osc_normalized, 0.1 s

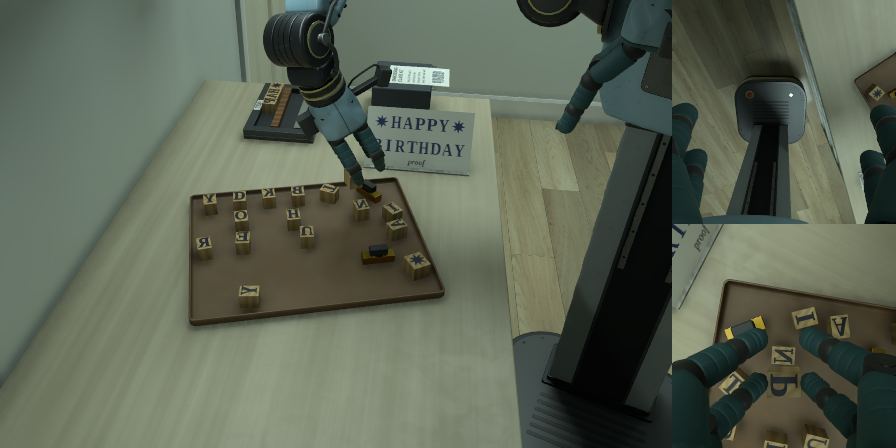R 261 -429 101, -30 29 -91, 67 74 1, 20, tips 19 -18 131, 19 18 131, -19 20 132, -19 -20 132. L 404 -80 326, 0 0 -100, 0 -100 0, 112, tips 19 66 131, 19 -66 131, -19 -66 131, -19 66 131. Base. Camera 1010 -82 629, -70 -37 -61, -47 88 1

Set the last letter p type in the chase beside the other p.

[-0.101, -0.139, 0.000, -0.002, 0.003, 0.132, 0.64, 0.000, 0.000, 0.000, 0.000, 0.000, 0.000, 0.000, 0.000, 0.000, 0.000, 0.000, 0.000, 0.000, 0.000, 0.000, 0.000, 0.000, 0.000, -1.00, 0.000, 0.000, 0.000, 0.000, 0.000, 0.000, 0.000, 0.000, 0.000, 0.000, 0.000, 0.000, 0.000, 0.000, 0.000]
